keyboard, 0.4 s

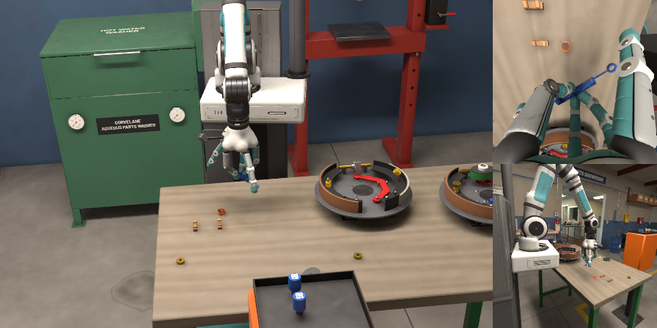R -52 889 1569, -1 100 0, 75 1 66, 10, tips 0 -13 146, 97 -31 142, 7 11 146, -7 11 146, -94 -31 143. Base. Camera 1006, -2 48 88, 100 4 0

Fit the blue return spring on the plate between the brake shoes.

> d97 r7 s20 q16 x10 index -2 1 1 little 3 1 1
